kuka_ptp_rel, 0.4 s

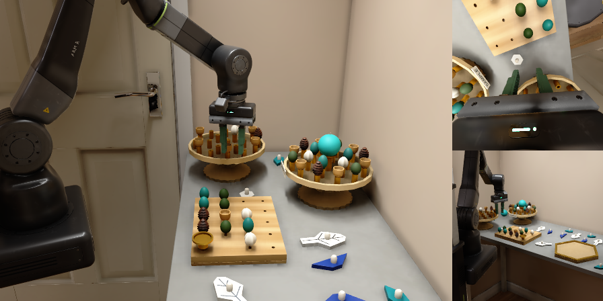R joints -8 37 89 0 54 -46, 549 3 146, 0 1 -100, -81 59 0, 33. Torso joints 469. Base. Camera 149 -915 559, 35 85 -39, 92 -39 -1

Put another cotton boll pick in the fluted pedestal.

PTP_REL {A1 9.81, A2 1.04, A3 2.71, A4 0.01, A5 -3.72, A6 -9.83}
